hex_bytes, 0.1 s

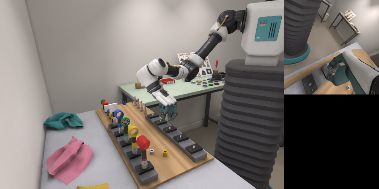R 108 361 688, 0 100 -1, 84 0 -55, 14, tips 15 30 124, 24 58 126, 6 60 125, -10 42 56, -22 42 51. Base. Camera 459, -1 34 94, 100 4 0

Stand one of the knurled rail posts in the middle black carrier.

7DF8348297F980A772FF3800800800800800800800800800800800800800800800800800800
